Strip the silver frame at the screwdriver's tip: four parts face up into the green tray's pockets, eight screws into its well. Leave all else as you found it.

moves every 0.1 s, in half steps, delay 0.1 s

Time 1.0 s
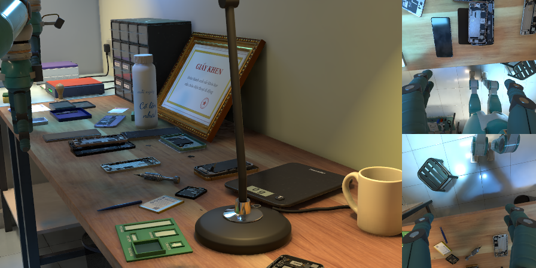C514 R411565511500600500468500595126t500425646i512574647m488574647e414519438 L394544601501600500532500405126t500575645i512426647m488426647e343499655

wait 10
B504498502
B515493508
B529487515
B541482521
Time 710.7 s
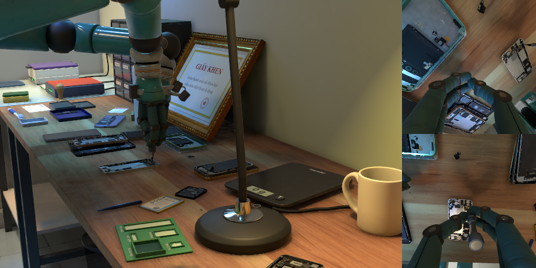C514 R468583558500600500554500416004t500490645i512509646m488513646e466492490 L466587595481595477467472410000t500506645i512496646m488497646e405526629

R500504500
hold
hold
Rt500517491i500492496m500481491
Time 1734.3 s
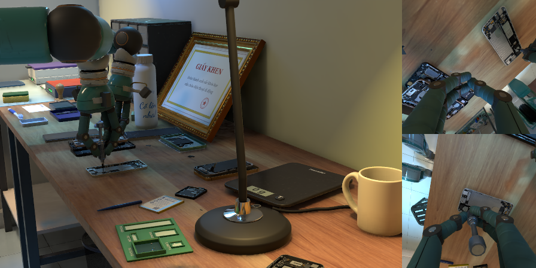C514 R440584548500600500567500575003t500491645i512509646m488513645e448515474 L442583586480595477467471410000t500506645i512496646m488497646e382523619

hold
hold
Ri500490496
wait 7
R500504498498470500500
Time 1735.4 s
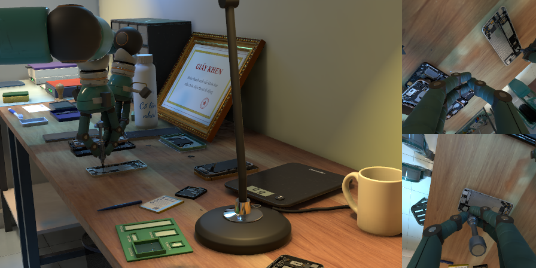C514 R440584548500600500567500575003t500491645i512509646m488513645e448515474 L442583586480595477467471410000t500506645i512496646m488497646e382523619

R500504498498438500500
R502504498500416502500
R501504496500402502500e499498496
R501504496500396500500
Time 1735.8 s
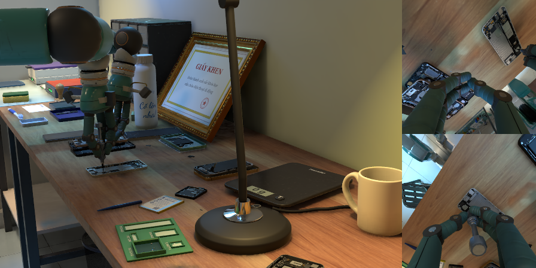C514 R440584547500600500517500599003t500491645i512509646m488513645e448515474 L442583586480595477467471410000t500506645i512496646m488497646e382523619

R502504498500394500500
R504504497498394500500
R504504497498396500500e500496500
R504504497500396500500
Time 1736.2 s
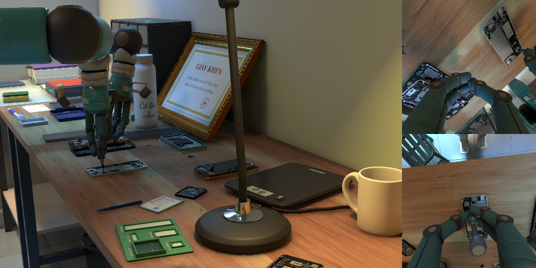C514 R440584547500600500443500582003t500491645i512509646m488513645e448515474 L442583586480595477467471410000t500506645i512496646m488497646e382523619

R504502497500402500500
R502502500500438500500
R502502500500476500500
hold
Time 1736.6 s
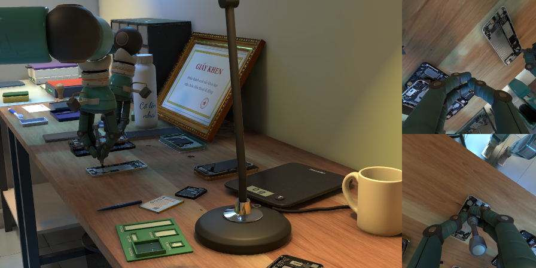C514 R441584547500600500412500547003t500491645i512509646m488513645e448515473 L442583586480595477467471410000t500506645i512496646m488497646e382523619

hold
hold
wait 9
R500498500
R500494500
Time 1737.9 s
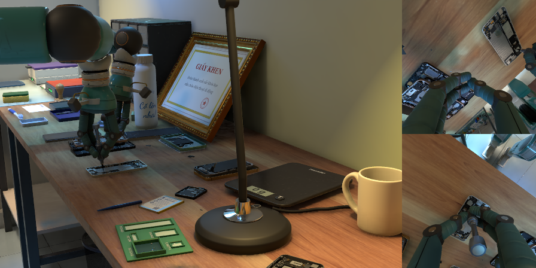C514 R441584547500600500412500547003t500491645i512509646m488513645e448515473 L442583586480595477467471410000t500506645i512496646m488497646e382523619

R500494500t500518491i500491496m500479490
Rt500514494i500495498m500482492
hold
hold
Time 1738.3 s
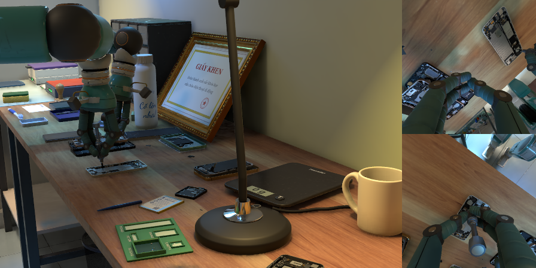C514 R441583547500600500412500547004t500490645i512509646m488513645e448515473 L442583586480595477467471410000t500506645i512496646m488497646e382523619

hold
R500502500
R500504500
R500506500
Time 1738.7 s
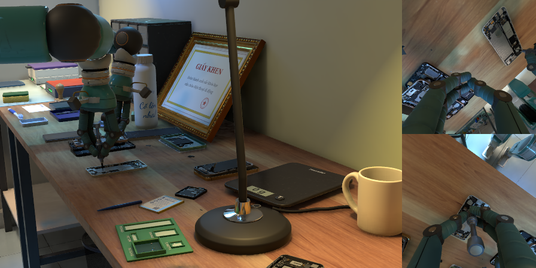C514 R441584547500600500412500547004t500490645i512509646m488513645e448515473 L442583586480595477467471410000t500506645i512496646m488497646e382523619

R500504500
R500504500
Rt500517491i500493497m500481491
Rt500516492i500494498m500482492
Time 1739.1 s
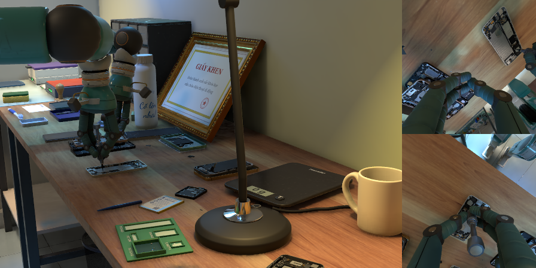C514 R441584547500600500412500547004t500490645i512509646m488513645e448515473 L442583586480595477467471410000t500506645i512496646m488497646e382523619

Rt500518491i500492497m500480491
Rt500520490i500490496m500478490
Rt500521488
Rt500521489
hold
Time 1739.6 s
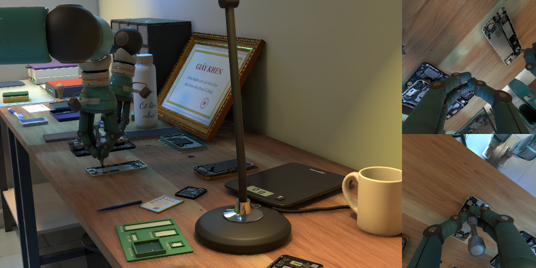C514 R441584547500600500412500547003t500491645i512509646m488513645e448515473 L442583586480595477467471410000t500506645i512496646m488497646e382523619

hold
hold
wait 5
R500498498
R500494498
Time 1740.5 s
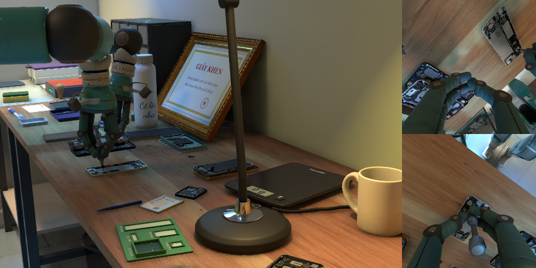C514 R441584547500600500412500547003t500491645i512509646m488513645e448515473 L442583586480595477467471410000t500506645i512496646m488497646e382523619

R500494500t500518490i500491496m500479490
Rt500514493i500495498m500482492
hold
R498500498
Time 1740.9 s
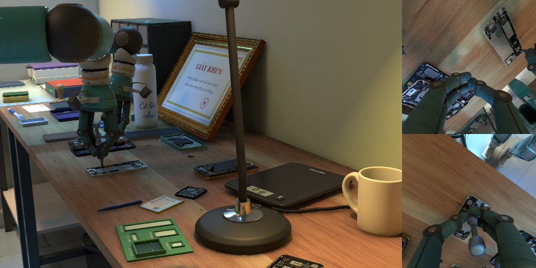C514 R441583547500600500412500547004t500490645i512509646m488513645e448515473 L442583586480595477467471410000t500506645i512496646m488497646e382523619

R498502498
hold
R500504500
R500504500
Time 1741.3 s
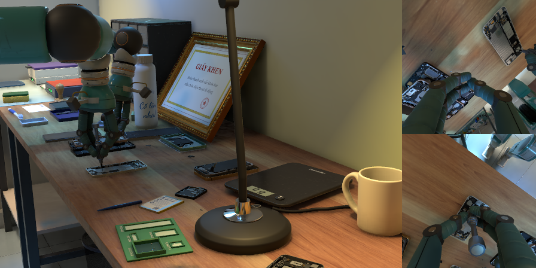C514 R441584546500600500412500547004t500490645i512509646m488513645e448515473 L442583586480595477467471410000t500506645i512496646m488497646e382523619

R500504500
R500504500
Rt500515492i500494497
Rt500517491i500492496m500480491
